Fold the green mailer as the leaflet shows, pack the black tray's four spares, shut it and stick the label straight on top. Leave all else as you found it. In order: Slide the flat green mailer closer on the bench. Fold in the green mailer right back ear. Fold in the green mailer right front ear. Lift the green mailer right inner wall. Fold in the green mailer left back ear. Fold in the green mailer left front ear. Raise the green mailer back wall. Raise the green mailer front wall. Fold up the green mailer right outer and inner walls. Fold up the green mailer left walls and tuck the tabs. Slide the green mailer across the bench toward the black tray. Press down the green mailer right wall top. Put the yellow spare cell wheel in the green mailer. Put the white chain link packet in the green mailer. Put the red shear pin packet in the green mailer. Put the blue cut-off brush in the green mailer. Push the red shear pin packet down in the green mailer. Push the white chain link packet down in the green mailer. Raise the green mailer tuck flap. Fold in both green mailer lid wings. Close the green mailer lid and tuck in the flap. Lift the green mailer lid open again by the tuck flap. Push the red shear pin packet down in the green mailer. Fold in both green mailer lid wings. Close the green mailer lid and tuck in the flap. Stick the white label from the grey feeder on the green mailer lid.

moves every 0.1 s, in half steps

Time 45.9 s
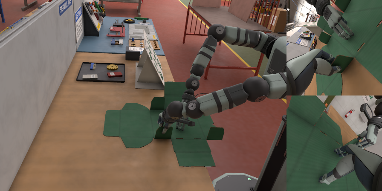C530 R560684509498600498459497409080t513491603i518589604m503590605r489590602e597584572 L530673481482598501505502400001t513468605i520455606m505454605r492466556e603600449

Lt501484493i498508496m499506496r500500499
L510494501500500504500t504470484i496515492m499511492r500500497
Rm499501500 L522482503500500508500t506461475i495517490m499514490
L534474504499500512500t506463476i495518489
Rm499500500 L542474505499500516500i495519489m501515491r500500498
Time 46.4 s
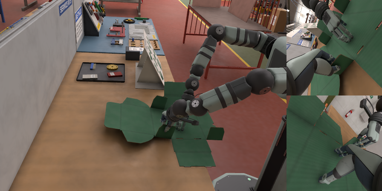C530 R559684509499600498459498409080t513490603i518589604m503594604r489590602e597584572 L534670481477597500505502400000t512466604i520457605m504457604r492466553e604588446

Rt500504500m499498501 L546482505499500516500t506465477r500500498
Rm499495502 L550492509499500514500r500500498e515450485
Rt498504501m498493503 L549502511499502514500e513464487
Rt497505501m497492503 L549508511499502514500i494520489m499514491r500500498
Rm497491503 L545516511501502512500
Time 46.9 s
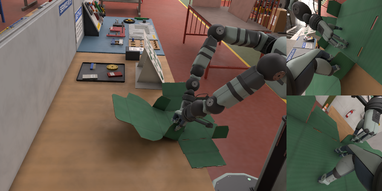C530 R560684508499600498459498409080t515489602i518589604m505595604r489590602e597584572 L545669481461592499506501400000t513466604i520456606m505457604r492466550e608574443

Rt497506501m496491503 L545528511499502510500
Rt496505501m496490503 L548540509500502506500m499515491r500499498
Rm496489503 L546550505500502502500
Rt495504501m497488502 L536552502498502498500
Rm498488502 L522548499
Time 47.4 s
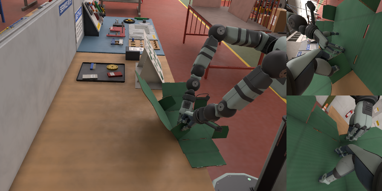C530 R561684508499600498459498409080t513491603i518589604m502593605r489590602e597585571 L553671483450587499506503400000t510465603i519455606m505457603r492465548e609572441

Rt496504501m499488502 Lr500499499
Rm500488502
R494504502500500500500t497504500 L494504500500500500500
hold
Rt498503500m500493501 L496508504
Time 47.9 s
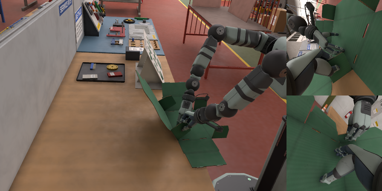C530 R559684507498600497459496409080t511492603i518589604m503584606r489590602e597585572 L552671483448586499507503400000t512465603i520455606m505457604r492464547e609572441

R504506506m500497501
Rm500499501
Rt500501500m500500501
Rt501500500m500501500
Rm501502500
Rt502500500m501503500
Rm501504500
Rt503500500m501505500
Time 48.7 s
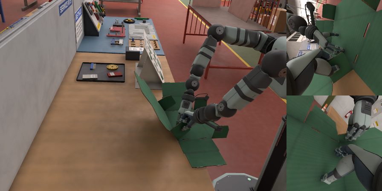C530 R559684508498600497459497409080t511494603i518589604m503585606r489590602e597584572 L552670483449586499507503400000t512465603i520455606m505457604r492464547e609571441

Rm501506500
Rm500506499
Rt503499500m500505499
Rm500503499
Rm500499500
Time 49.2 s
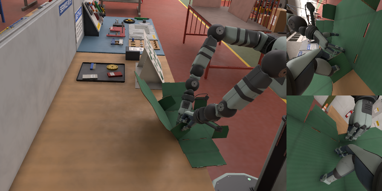C530 R559684508499600498459498409080t512493603i518589604m504592605r489590602e597584571 L552670483449586499507503400000t512465603i520455606m505457604r492464547e609571441

hold
Lt506466479i495520490m498516490
Rt504500500
hold
Rm500498501
hold
Rt503500501m500497501
Rm500497500
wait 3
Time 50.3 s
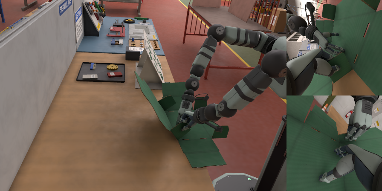C530 R559684507498600498459498409080t514493603i518589604m504589605r489590602e597584571 L552670483449586499507503400000t512466603i520455606m505457604r492464547e609571441

Rt502500500m499499500
hold
Rt501501500
hold
R504514504
R504528504t501500500m500500501
R506532506 L510514501501496488500
R506532508m500502500 L516518497501488478500
Rm500503500 L520522495499486478500
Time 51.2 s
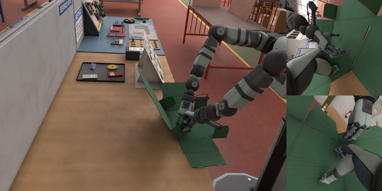C530 R559684507498600498459497409080t514491603i518589604m503587605r489590602e597585571 L554671482454589497511503401000t511466603i520456606m505457604r492464547e609571441

Rt500503500m500504500 L524526497499490482500
Rm500504501 L528530500498494492500
Rm500505501 L532532502498498500500
L532534504498500504500
Rt499502501 L528532504498500504500
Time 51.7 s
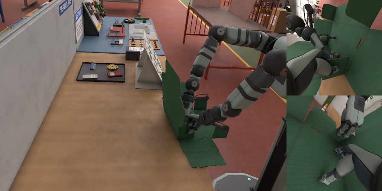C530 R559684507498600498459497409080t514492602i518589604m504588605r489590602e597585571 L560674483457590494517502401000t510466603i520457605m505457603r492464547e609571441

Rm500505501 L522524503498500502500
Rm500506500
Rt498503501 Lt509464478i495517491
R508532508502500496500m499508500 Li495518490m499514492
Rm499507500
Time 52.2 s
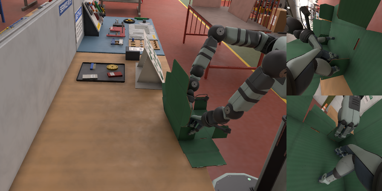C530 R559684507498600498459497409080t514490603i518589604m504589605r489590602e597585571 L561676483452588493518502402000t508466603i520457605m505457603r492464547e609572441

Rt497504500
R507532510
Rt497504501
Rt497504501m500501500
hold
Rm501500500
hold
Rm501499501
hold
Rm501498501
Rt496505501m501497501
hold
Rm501496502
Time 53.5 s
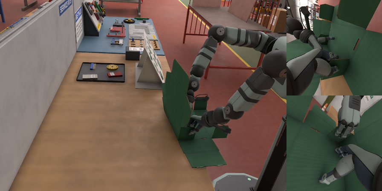C530 R559684507498600498459498409080t514490603i518589604m503592604r489590602e597585570 L561676483453588493518502402000t508466603i519457605m504457603r492464547e609572441

R507528510t497511503i500498500m500495501r500498500
R513508513496500500500t499513502i500495501m500492501r500495500
R523488513492502502500t499516502i500492501m500489501r500492500
R541480512480506507500t501515500i500491500m500488500r500490500
R557476511467510510500t501511500i500490500m500489500r500489500
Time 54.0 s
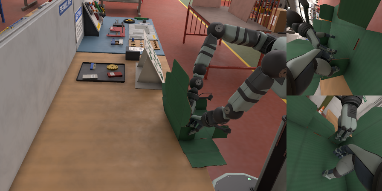C530 R564682508497600492457491410063t512505605i518580605m503581605r490582603e597582576 L561676483453588494518502402000t508467603i519457605m504458603r492464547e609571441

R565478512463512512500t501504500i500490500m500489500r500489500
R563482512465512512500t500504500i500490500m500489500r500489500
R562484510465512512500t500504500i500495500m500495500r500496500
R562484510465512512500i500495500m500495500r500496500
R562484510465510512500t500508500i500496500m500498500r500497500
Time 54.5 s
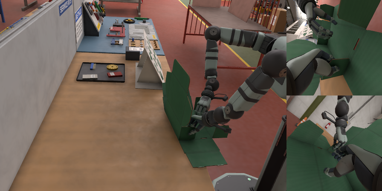C530 R582676511482589459450455426042t513512604i518567605m503568605r490569603e600592594 L562676483453588493518502402000t508467603i519457605m504458603r492464547e609571441

R562484510465510512500t502522495i500487498m500493498
R561484512465512512500t501500500i500499500m500499500
R562486510465512512500t500493500
R562486510467512512500m500502501
R560490508467510512500t499495501e553604523
